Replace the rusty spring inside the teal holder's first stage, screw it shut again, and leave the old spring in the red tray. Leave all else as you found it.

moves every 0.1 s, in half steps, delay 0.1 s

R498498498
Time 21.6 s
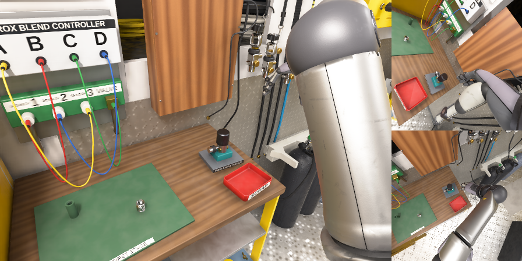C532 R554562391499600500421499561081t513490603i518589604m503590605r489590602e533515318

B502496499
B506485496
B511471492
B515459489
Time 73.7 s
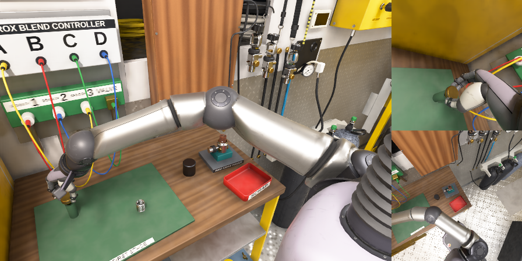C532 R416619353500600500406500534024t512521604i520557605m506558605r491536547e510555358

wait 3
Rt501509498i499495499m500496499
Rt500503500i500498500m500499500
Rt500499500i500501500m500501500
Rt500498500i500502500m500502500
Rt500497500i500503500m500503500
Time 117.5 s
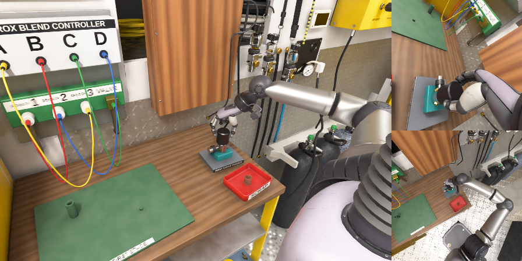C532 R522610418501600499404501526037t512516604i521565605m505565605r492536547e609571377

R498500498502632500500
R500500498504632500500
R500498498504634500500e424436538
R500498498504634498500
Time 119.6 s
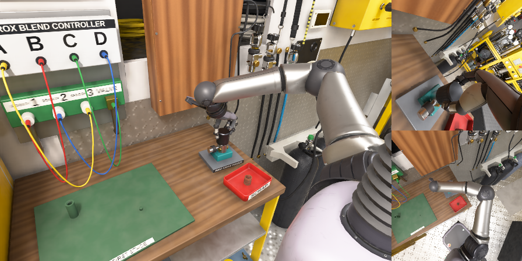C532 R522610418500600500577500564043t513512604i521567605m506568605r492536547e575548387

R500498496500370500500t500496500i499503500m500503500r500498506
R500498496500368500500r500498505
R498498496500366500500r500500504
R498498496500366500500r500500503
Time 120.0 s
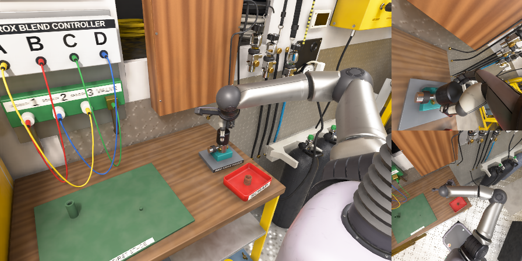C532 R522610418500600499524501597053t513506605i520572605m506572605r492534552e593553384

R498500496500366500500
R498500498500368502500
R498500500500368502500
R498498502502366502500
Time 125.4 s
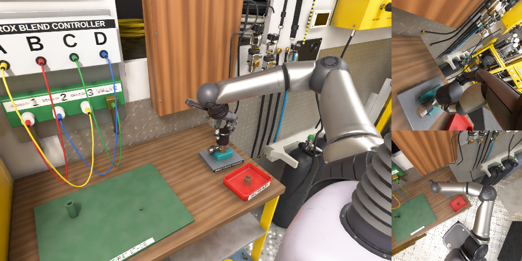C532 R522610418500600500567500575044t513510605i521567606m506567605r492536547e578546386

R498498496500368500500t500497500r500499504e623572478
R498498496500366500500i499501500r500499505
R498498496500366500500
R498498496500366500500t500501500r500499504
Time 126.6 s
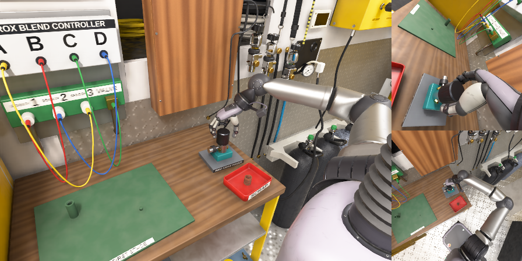C532 R523610418502600500400502493053t513506605i520572606m506572605r492533556e605565380

R494494498498366504500
R492496496498366504500e376478536
R494496496498366504500
R496498496498374502500t500504500i500497500m500496500
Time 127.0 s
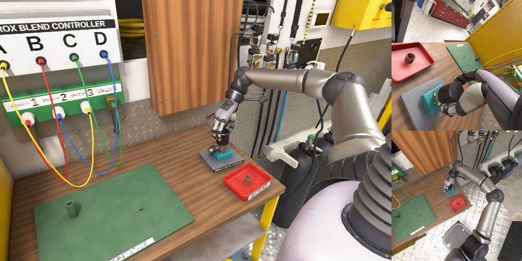C532 R522610418501600500435501424053t513506605i520572606m505572605r492533556e586555386

R496498496498410500500t500505500i500496500m500495500
R498498496i500496500m500495500
Rt500504500i500496500m500495500
Rt500504500i500495500m500495500
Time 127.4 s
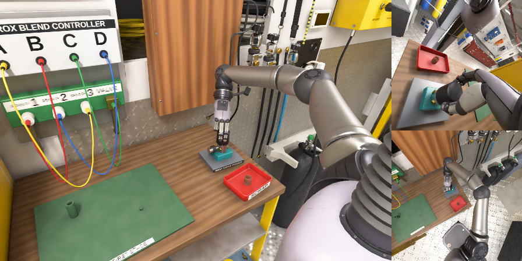C532 R521610418500600500486500401047t513510605i520569606m505568605r492533556e571555389

R502498498500502500500t500504500i500495500m500495500
Rt500499500i500495500m501500500
Rt500501500i500499500m500499500
R500500498502510500500t500510499i500496499m500495499r500501499
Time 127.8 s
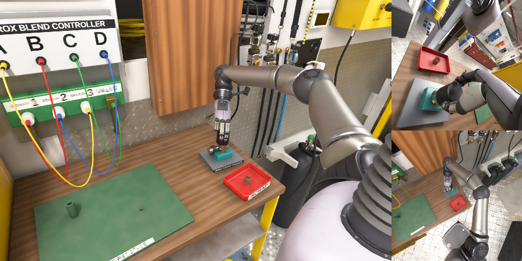C532 R522610418500600499489500401040t513512605i520565606m505565606r492533556e570555389

R500500498502546500500t501518497i499493499m500491498r500500497
R500500498502588500500t501516498m500492498
R500498498502618500500t502516497i499491498m500491497
R502498498500630500500t503517497m500490497r500500498
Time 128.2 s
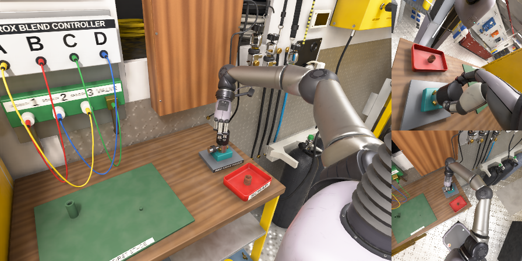C532 R522610418500600500474501403038t512513604i520564605m505564606r492534554e576554388

R502500498500634502500t503519496i499489498m500489497r500500498
R502500498500634502500t504521495i499488498m500487496r500500498e622552460
R502500498500634502500r500500498
R500500498502634502500r500500498
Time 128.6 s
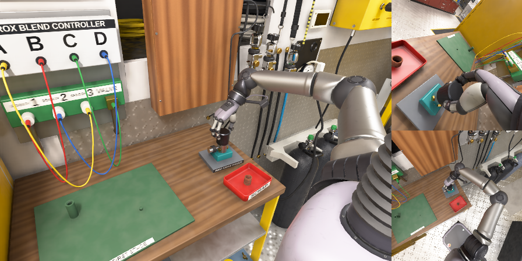C532 R522610418501600500415501448037t512515604i520565605m505565605r492534551e597558383

R498500498502634502500i498487497m499486496r500500498
R498498498502634502500
R500498498502634502500
R500498498504634500500i498487498r500501499
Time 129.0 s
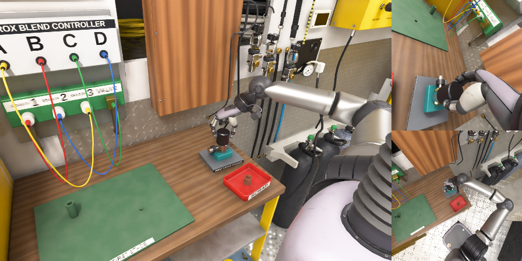C532 R522610418501600499406501534037t513515604i521565605m505565605r492534549e609571377

R500498498504634500500
R500498498504636500500
R500498498504636500500e418390532
R500496498504636500500r500501499
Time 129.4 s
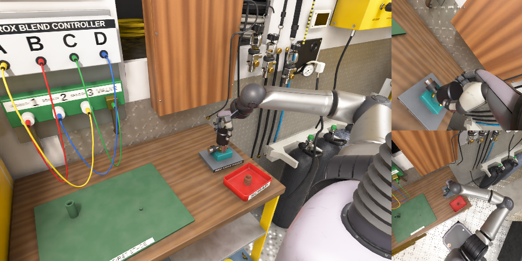C532 R522610418500600499449501586037t514515604i520565605m504564605r492534548e606564379

R500496498504634498500
R500496498502634498500e375434522
R500498498502634498500t499521495m500489497r499501499
R498498496502626498500
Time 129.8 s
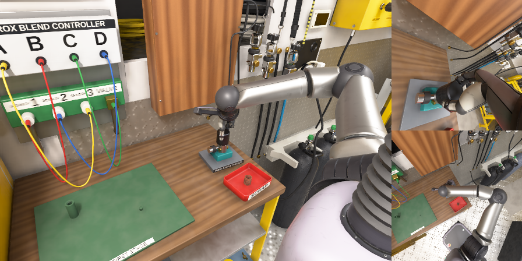C532 R522610418500600499536501593037t515514604i520564605m505563605r492535547e586548384

R498496496502588498500
R500496496502546500500
R500496496t500519496i499490498m501491497
Rt500515497i499492499m501492498
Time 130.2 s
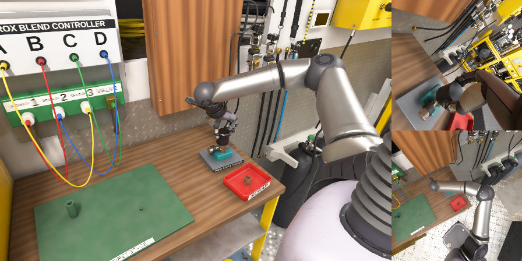C532 R522610418500600499580500560037t513514604i520564605m504563605r491536546e572544385

Rt500516497i499491499
hold
Rt500508499i499495499m500495499
R500498496500498500500t500501500i500500499m500499500
R500498496500496500500t500499500i500501500m500501500
Rt500497500i500503500m500503500
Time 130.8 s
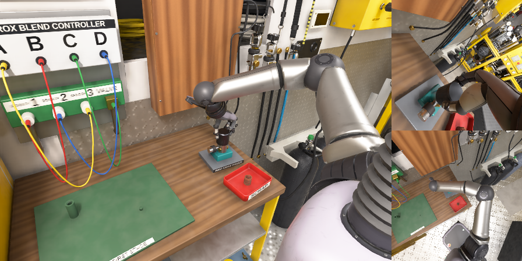C532 R522610418500600500582500557039t513513604i520564605m505564606r491536546e572544385

R500498498500474500500t500496500i500503500m500504500
R500498498500432500500t499493500i500507500m500508500r500499502e554510497
R500498498500394500500t499495500m500506500r500499504
R500498498500376500500i499504500
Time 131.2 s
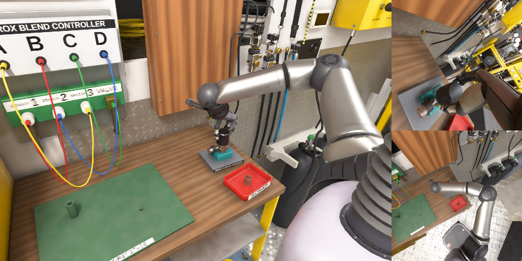C532 R522610418500600499566501575050t513507605i521570605m505570606r491536547e575544385

R500498496500370500500r501499505e623560484
R498498496500368500500r501499505
R498498496500366500500
R498500498502366500500t500501500r500499503
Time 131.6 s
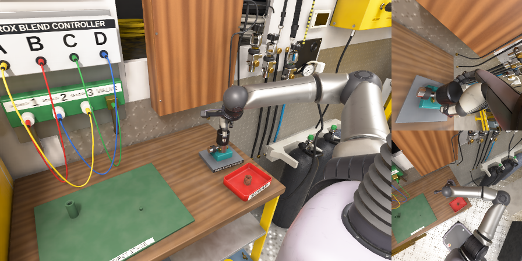C532 R522610418500600499495501600054t513506604i520572605m505572606r492534553e595553383

R498500498502366502500
R498500498500366502500r500500501
R500498500500366502500
R500498500502366502500
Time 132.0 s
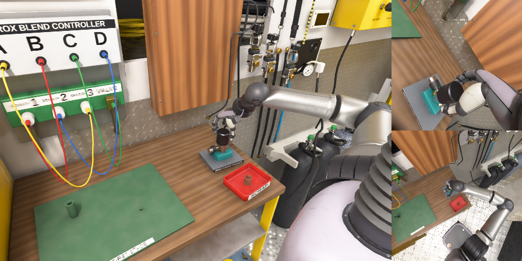C532 R522610417501600498425502566054t513506604i520572605m505572606r492534555e609570377

R500498500502366502500
R500498500500366502500
R498496500500368502500
R494494500500366504500
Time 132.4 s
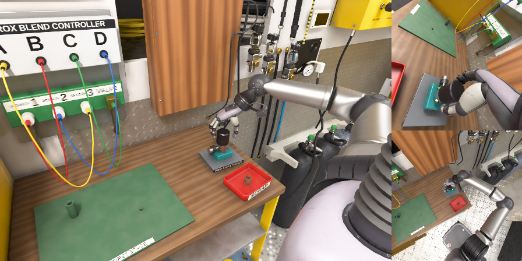C532 R523611418502600499400502502053t513506604i520572605m505572606r492534556e606566379

R492494498500366504500e386448542
R492496496498364504500e376468538
R494498496498366502500e372482532
R494498496498366502500
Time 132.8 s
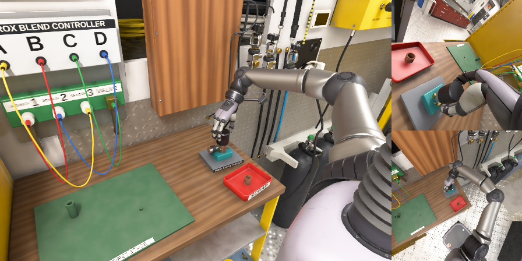C532 R522610418501600501436501423054t513506604i520572605m505573606r492534556e589555386

R496498496498390502500t500505500i500495500m500495500
R498498496498432500500
Rt500505500i500495500m500495500
R502498498500494500500t500504500i500495500m500494499
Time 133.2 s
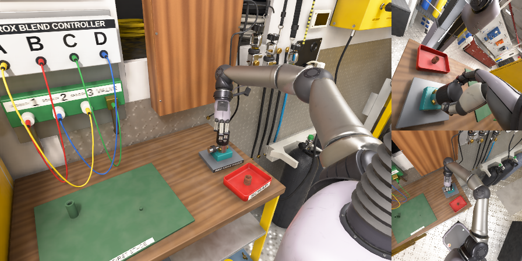C532 R521610418500600500488500401046t513510605i520568605m505569606r492534556e571554389

Rt500504500i500495500m500494500
Rt500504500i500495500m500494500
Rt500500499i500499500m500499500
R500498498500502500500t500508499i500497499m500496498r500500499
R500498498502526500500t501517497i499493499m500493497r500500497
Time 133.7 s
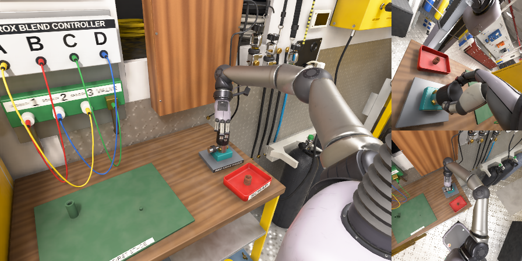C532 R522610418500600500489500401041t513511604i520565605m505565606r492534556e570554389

R500498498502568498500t502522496i499490498m500490497
R500498498502606500500
R502498498500626500500t502521496i499488498m499488497r500500498e617514480
R502498498500632502500r500500498
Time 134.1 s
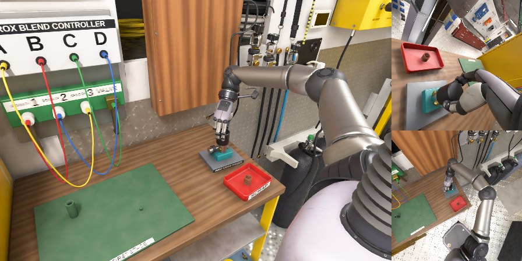C532 R522610418501600501450501413037t512514604i520564605m506564605r492534553e578553388

R502498498500634500500r500500498
R502500498500634500500r500500498
R500500498500630502500
R498500496502630502500t503519495r500500498
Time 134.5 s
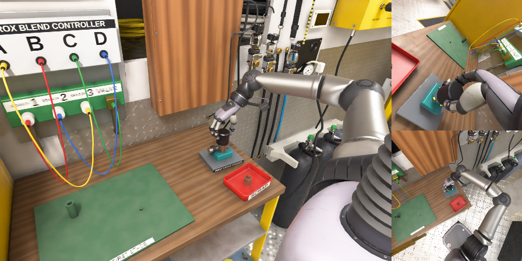C532 R522610418502600500403502475037t512515604i520565605m505565605r492534550e599558382

R498500498502630502500
R498498498504632502500
R500498498504634502500t504519496r500501499
R500498498504636500500e487468511
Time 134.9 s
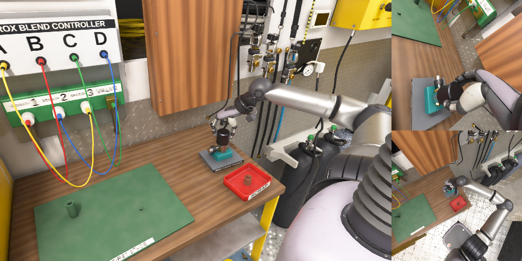C532 R522610418501600499409501540037t512515604i520565605m505565605r492534549e609572377

R500498498504636500500
R500498498504636500500t501519496i498486498r499501499e430398532
R500498498504634500500
R498498498502634500500
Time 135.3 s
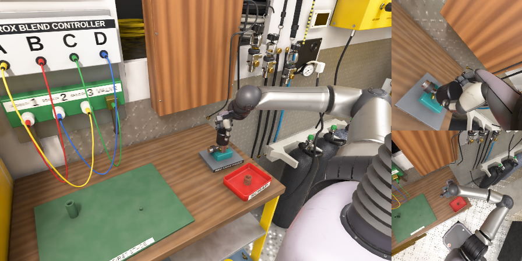C532 R522610418500600499475501597037t514515605i520565605m505564605r491535548e604562380

R500498498502634498500
R500498498502634498500
R500498496504634498500t500522495i499489498m500490497r500501499
R500498496504614498500
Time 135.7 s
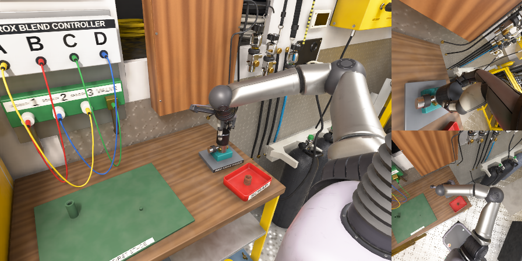C532 R522610418500600499552501585037t514513605i520563606m505563605r491536547e584547384

R498498496502572498500
hold
hold
hold
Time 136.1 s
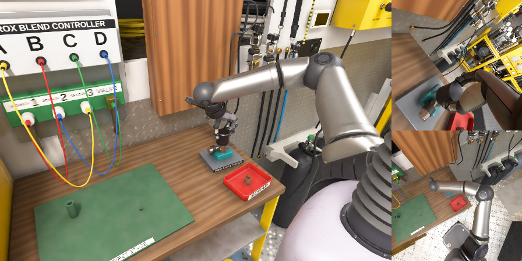C532 R522610418500600500582500557037t513514605i520564606m505563605r491537546e571544385

hold
R500498496500498500500t500512498i499494499m500494499
Rt500501500i500499500m500499500
R500498496500496500500t500498500i500501500m500501500
R500498496500490500500t500497500i500502500m500502500
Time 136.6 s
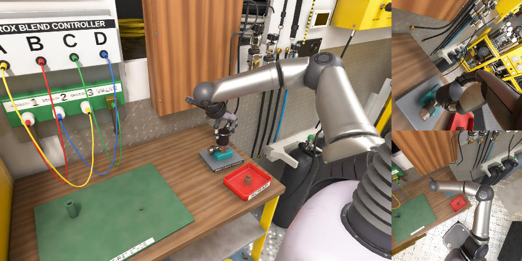C532 R522610418500600500582500557039t513513605i520565606m505564606r491537546e571544385

R500498498500454500500t500497500i500503500m500503500e538506498
R500498498500414500500t500494500i500507500m500507500r500499502
R500498498500384500500i500507500r500499504
R500498496500372500500i500505500e621548488
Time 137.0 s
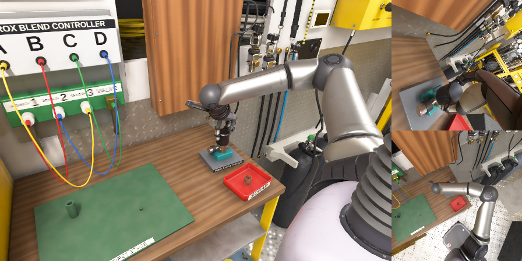C532 R522610418500600499560500580049t513508605i520570606m505569606r491536547e577544385

R500498496500368502500i500501500r500499504
R500498496500368502500r500499504
R498498498500368500500r501499504
R496500496502366500500r501499504
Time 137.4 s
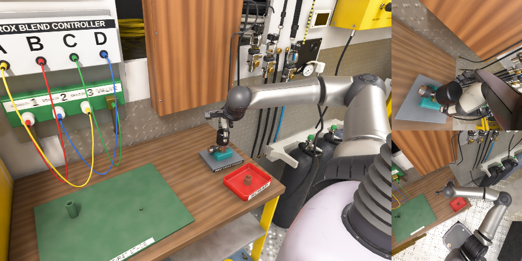C532 R522610418500600499486501599054t513506605i520573606m505572606r491535552e598555382

R496500498502366500500t500501500
R498500498502366502500
R500498500500368502500
R500498500500368502500
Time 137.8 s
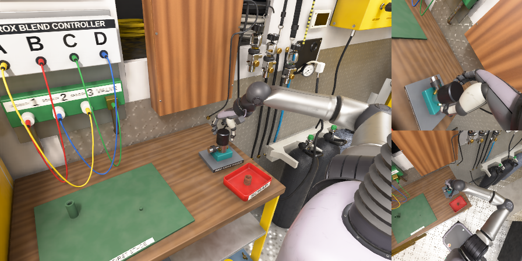C532 R522611417501600499419501559053t513506605i520572606m505572606r492534556e609572377

R500498502500368502500e467442522
R498498500500366502500
R496496500500366502500
R494494498500366504500
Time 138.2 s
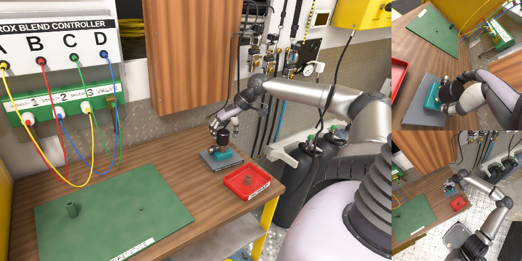C532 R523611418502600499400502495053t513506605i520572606m505572606r492534556e605565379

R492494498498366504500
R494496496498366504500
R494498496498366504500
R496498496498374502500t500504500i500498500m500496500
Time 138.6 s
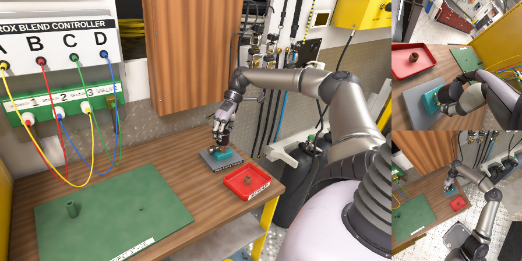C532 R522610418501600501442501419053t513506605i520572606m505572606r492534556e586555386

R496498496498412502500i500497500m500495500
Rt499504500m500495500
Rt499504500i500496500m500494500
Rt500504500i500496500m500494500
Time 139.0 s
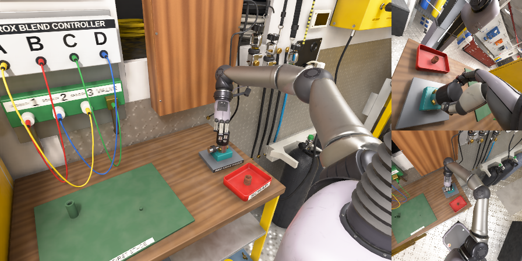C532 R521610418500600499486499401046t513510605i520570606m505567606r492534556e571554389

Rt500504500i500496500m500494500
Rt500499500i500494500m500499500
R500498498502502498500m500500499
R500498498500510500500i500494500
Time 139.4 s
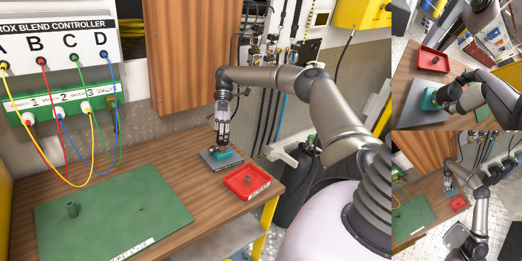C532 R522610418500600500487500401041t512511605i520565606m505564606r492534556e571554389

R500498498500542500500t501506499i499496499m500495499
R500498498502580500500t501516498i499492498m500490498r500500498
R500498500502608500500t502525495i498488497m500487497
R500498500500620500500t502525494i498486497m500486496r500500497e615518476
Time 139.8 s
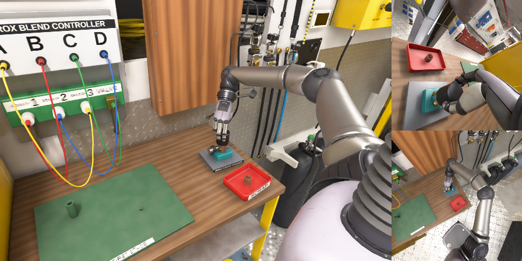C532 R522610418500600501459501409038t512513604i520563605m505564605r492534555e576554388

R500498500500624500500t502525494i498485497m500484495
R500500500500624502500r500500498
R502500500502624502500i498484496r500500498
R502500498502622502500r500500498
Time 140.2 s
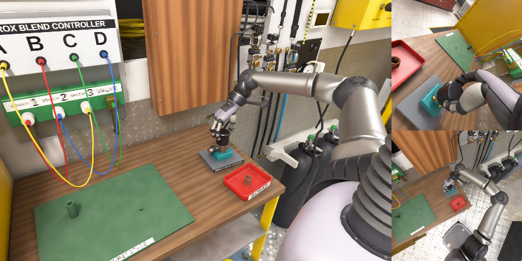C532 R522610418501600500413501451037t512514604i520563606m506564605r492534552e595557384

R500500498500622502500
R500500500500624502500t503523494r500500498
R500498500502624502500
R502498500502624500500
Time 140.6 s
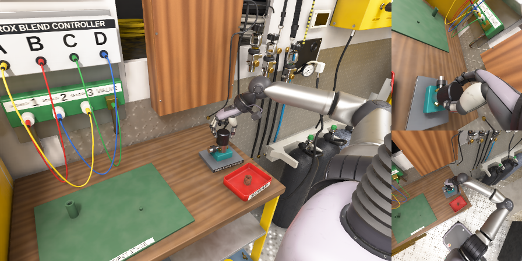C532 R521610418501600499405501530036t512514604i521563605m506564606r492534550e608570378

R502498498504624500500r500501498
R502498498504618500500e477448517
R502498498504584500500
hold
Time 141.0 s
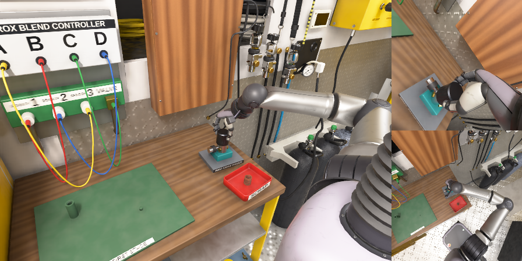C532 R521611418500600500447501585037t513514604i521563605m506564606r492535548e608569378

R502498498502516500500t502524494r499501499
hold
R502498496500502500500
hold
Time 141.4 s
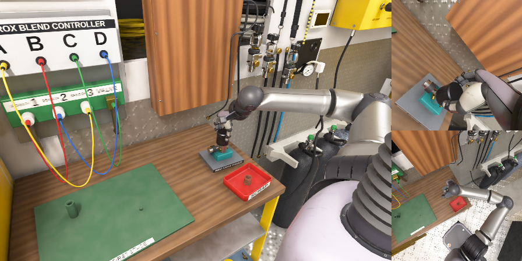C532 R521611418500600500458500591037t513514604i521563605m506563606r491536547e606565379

hold
R502498496500520498500
R502498496500540498500
R502498496500554498500
R502498496500558500500
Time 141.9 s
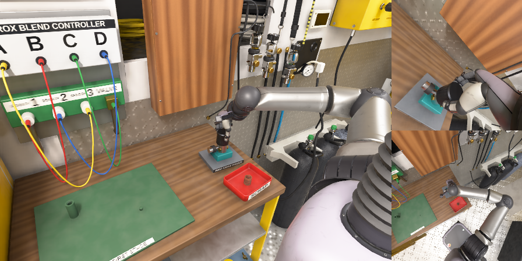C532 R521611418500600500466500594036t513514604i521563605m506563606r491536547e604562380

R502498496502558500500i498486497
R504498496502558500500
R504496496500560498500
R504496496500560498500t506525494m498483494e443466511
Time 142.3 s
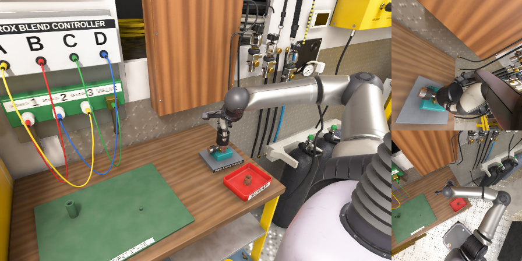C532 R521611418499600500503500600036t510514604i521562605m507564606r491536547e596554382

R504496496500562498500
R504498494502558500500
R504498494500542500500t510525494
R504496494500524498500
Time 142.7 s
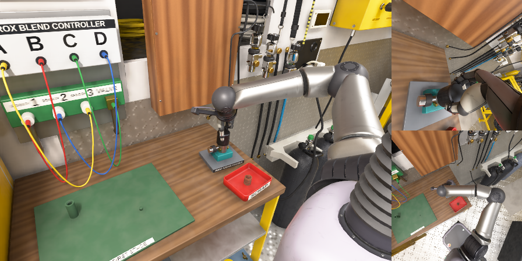C532 R521611418499600500536500593036t506514604i521560605m506564606r491536547e587548384

R502496496500500500500t514525494i497489497m498481494
hold
hold
Rt514526493
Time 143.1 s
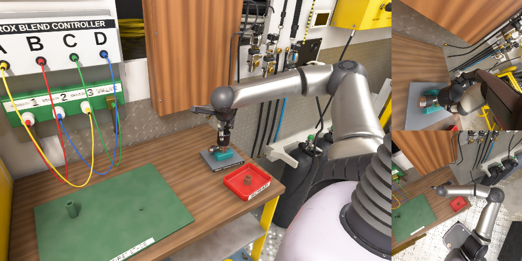C532 R521611418499600500537500593036t508514604i521560605m506564606r491536547e585548384

hold
Rt513524494i498490497m499484494
Rt506511499i499495499m499492498
Rt499500500i500501500m500501500
Rt499498500i500502500m500502500
Rt499497500i500503500m500503500
Rt500496500i500504500m500503500
